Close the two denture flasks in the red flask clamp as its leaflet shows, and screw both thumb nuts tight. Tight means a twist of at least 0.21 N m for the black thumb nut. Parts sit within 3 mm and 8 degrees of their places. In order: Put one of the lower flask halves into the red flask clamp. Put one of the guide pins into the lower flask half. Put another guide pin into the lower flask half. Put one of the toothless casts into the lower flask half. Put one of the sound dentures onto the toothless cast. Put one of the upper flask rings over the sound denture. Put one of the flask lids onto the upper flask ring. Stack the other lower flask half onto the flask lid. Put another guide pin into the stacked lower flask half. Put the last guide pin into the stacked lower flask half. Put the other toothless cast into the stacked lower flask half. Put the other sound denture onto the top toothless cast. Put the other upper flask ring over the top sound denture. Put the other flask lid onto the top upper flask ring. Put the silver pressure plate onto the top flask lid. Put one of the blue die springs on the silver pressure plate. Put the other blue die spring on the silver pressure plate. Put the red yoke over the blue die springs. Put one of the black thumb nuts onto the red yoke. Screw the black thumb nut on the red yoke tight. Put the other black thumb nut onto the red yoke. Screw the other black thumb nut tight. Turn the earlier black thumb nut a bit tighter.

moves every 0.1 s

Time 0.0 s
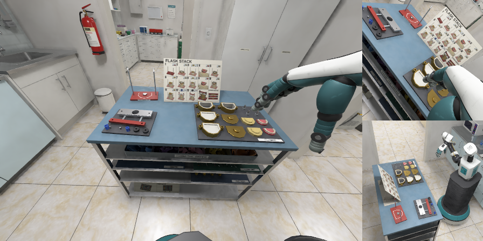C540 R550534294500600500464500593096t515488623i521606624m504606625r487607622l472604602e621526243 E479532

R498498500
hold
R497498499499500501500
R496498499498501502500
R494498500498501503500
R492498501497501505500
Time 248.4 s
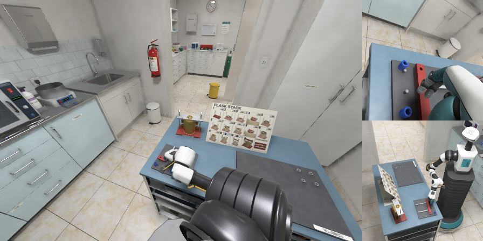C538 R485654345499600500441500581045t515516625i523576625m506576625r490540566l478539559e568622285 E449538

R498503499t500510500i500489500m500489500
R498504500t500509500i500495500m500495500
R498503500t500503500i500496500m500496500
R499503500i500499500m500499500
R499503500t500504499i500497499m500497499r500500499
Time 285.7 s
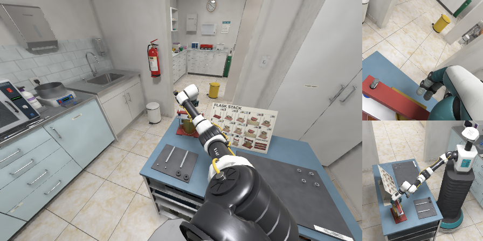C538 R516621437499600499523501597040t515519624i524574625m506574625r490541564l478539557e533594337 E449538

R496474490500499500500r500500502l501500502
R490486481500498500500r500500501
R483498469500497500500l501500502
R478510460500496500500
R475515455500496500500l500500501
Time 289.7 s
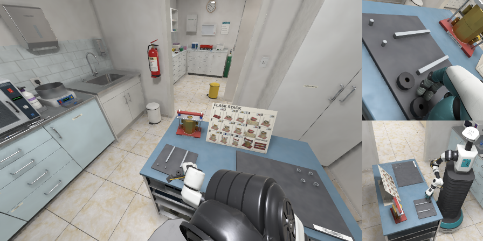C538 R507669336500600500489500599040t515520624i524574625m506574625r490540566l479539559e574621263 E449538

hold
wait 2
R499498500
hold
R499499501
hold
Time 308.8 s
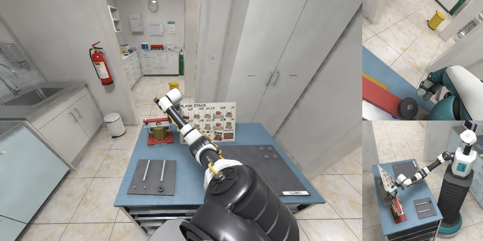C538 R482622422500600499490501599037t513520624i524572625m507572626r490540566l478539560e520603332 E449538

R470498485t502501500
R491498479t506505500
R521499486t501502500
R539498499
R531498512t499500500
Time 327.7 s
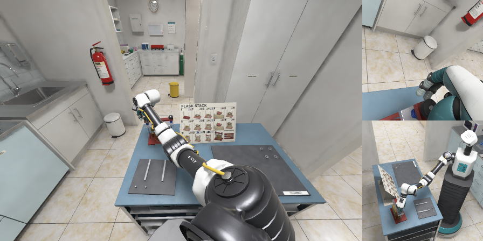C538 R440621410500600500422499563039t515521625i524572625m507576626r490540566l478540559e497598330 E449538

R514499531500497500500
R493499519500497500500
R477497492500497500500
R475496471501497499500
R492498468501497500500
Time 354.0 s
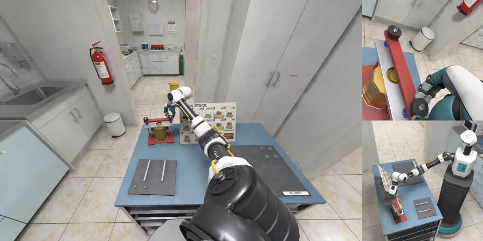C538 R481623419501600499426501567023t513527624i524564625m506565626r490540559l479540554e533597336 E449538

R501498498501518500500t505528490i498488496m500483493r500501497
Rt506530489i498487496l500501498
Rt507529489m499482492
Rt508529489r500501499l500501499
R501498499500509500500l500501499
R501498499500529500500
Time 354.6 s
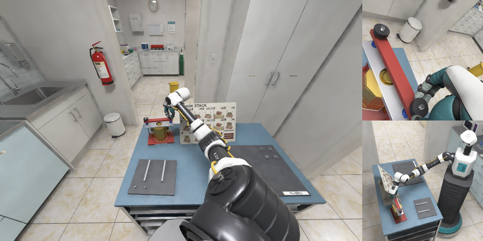C538 R481623419500600500433500575022t513528624i525564625m508566626r490542557l479541551e533599334 E449538

R501498498500545499500r499501499
R501498498500552499500
R501498498500555499500
R501498498500556499500
R501498498500549499500t508529489
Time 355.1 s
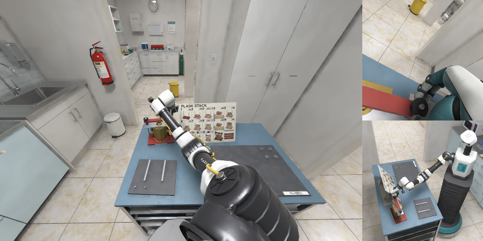C538 R481623419500600499523501597022t513528624i525564625m508566626r490543556l478541551e512605330 E449538

R501498498500528499500
R502498497500509499500
Rt512530489m497481492
hold
R501498498500506499500
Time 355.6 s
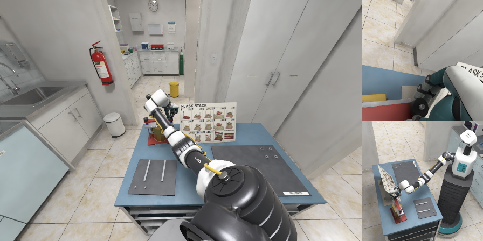C538 R481623419500600499546500589022t512528624i525563625m506566626r490543556l478541551e505603329 E449538

R501498498500521500500t511530488i496486495
R501498498500529500500
R501498498500520499500t512529488m501484493
hold
R501498498500502500500
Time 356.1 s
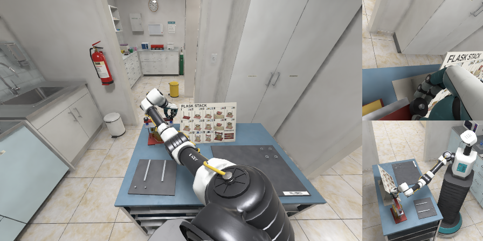C538 R482623419501600499570500571021t513528624i525564625m505564626r490543556l478541551e497597330 E449538

hold
hold
R501498498500515500500
R501498498500529500500
R500498498500524500500
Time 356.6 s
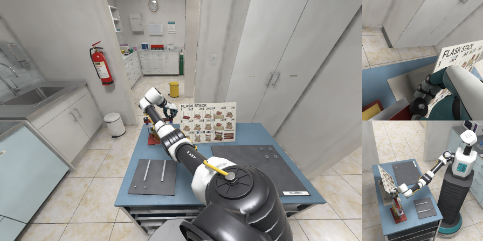C538 R481623419500600499583500555021t514528624i525564625m506564626r490543556l478541551e492590332 E449538

R501497498500511500500
Rt513530488i496485494
hold
hold
R501498498500506500500
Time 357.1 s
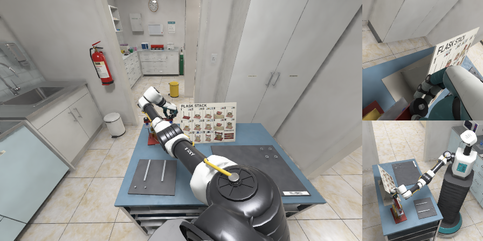C538 R481623419500600499588500548021t514528624i525564625m506564626r490543556l478541551e490587333 E449538

R501498498500512500500
R501498497500511500500
hold
hold
Rt512527490i497487495m500485493
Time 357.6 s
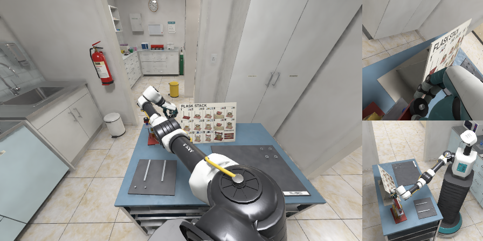C538 R481623419500600499593500538021t514528624i525563625m506564626r490543556l478541551e487581334 E449538

Rt506513497i498494499m500493498
R501497497500502500500t500499500i500501500m500501500
Rt500498500i500503500m500502500
R501498497t501496500i500505500m500504500
Rt501489500i500513500m500513499r500498502l500499501
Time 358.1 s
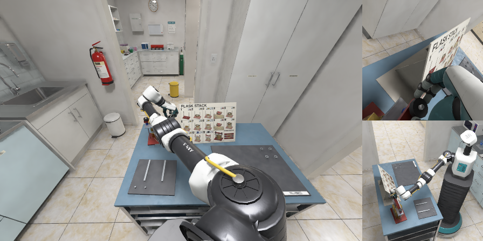C538 R481623419500600499593500536030t514524624i526568625m505568626r490542556l478541551e487580334 E449538

Rt502485500i499515500m500515499r500498506l500498505
Rt501490500i498510500m501510499r500500505l500499504
R500498498t501497500m501503500r500500503l501499506
Rt500501500r500500502
Rr500500502l501499504
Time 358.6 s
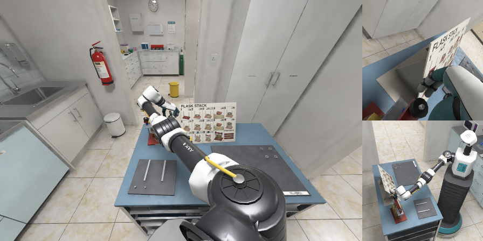C538 R481623419500600499593500536053t515513624i524581625m506580625r490541562l479539558e487579334 E449538

R501493498501497500500r500500502
R501487497501492500500r500500502
R501482497500488500500r500500502
R501478498500486500500
R503478496500485500500r500499501
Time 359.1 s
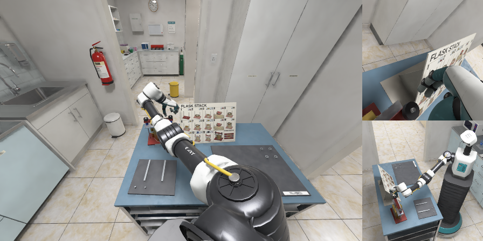C538 R481615419500600499585500553053t515513624i524581625m506580625r490541565l479539560e490586333 E449538

R506480493500484500500r500499501
R510481490500483500500
R513483488500483500500
R515484486500483500500
R515484486499483500500
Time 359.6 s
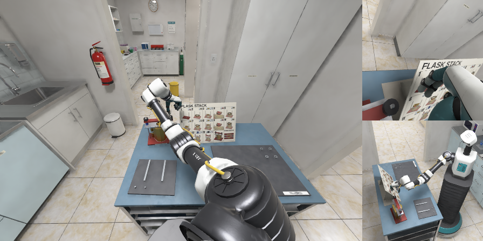C538 R488606414501600500564500577053t515513624i524581625m506580625r490540566l479539560e502597332 E449538

R516484486499483500500
R515484486500483500500
R513486487500485500500
R510489489500488500500
R506492493500493500500
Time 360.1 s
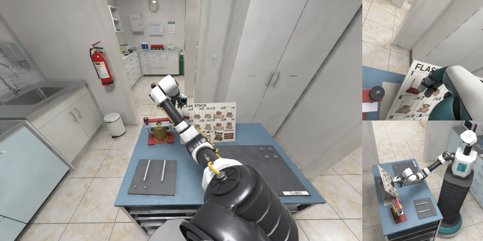C538 R494600408501600500541499591053t515513624i524581625m506580625r490540566l479539560e519601333 E449538

hold
hold
hold
hold
hold
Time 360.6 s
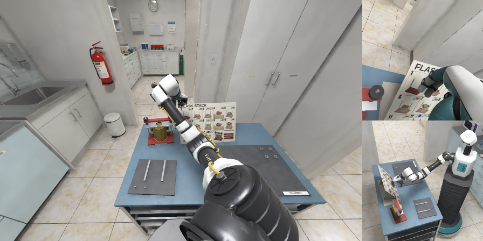C538 R495600408501600500541500591053t515513624i524581625m506580625r490540566l479539560e521601333 E449538

hold
R500498499
hold
R500498499
hold
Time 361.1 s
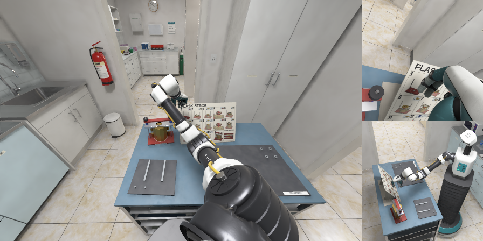C538 R495600408501600500541500591053t515513624i524581625m506580625r490540566l479539560e520601333 E449538

done
